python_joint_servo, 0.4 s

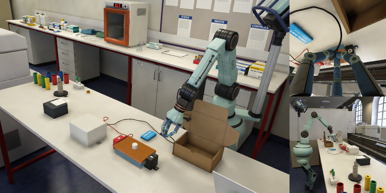R joints 27 18 115 -22 24 -19, 436 -279 1022, 21 -33 -92, 97 22 15, 5, tips 0 -21 145, 4 1 146, -6 1 147. Torso joints 306. Base. Camera 1464 -98 1697, -87 -26 -41, -31 95 5
arm.servo_j([0.475, 0.318, 2.000, -0.386, 0.414, -0.327])
arm.gripper.move(0.005)
arm.move_thumb(0.000, -0.021, 0.145)
arm.move_index(0.004, 0.001, 0.146)
arm.move_middle(-0.006, 0.001, 0.147)
torso.move(0.306)
base.move(0.000, 0.000, 0.000)

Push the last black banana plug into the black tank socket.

arm.servo_j([0.476, 0.318, 2.000, -0.383, 0.414, -0.331])
arm.gripper.move(0.020)
arm.move_thumb(0.000, -0.002, 0.136)
arm.move_index(-0.023, -0.013, 0.125)
arm.move_middle(0.022, -0.013, 0.124)
base.move(0.014, 0.024, 0.000)
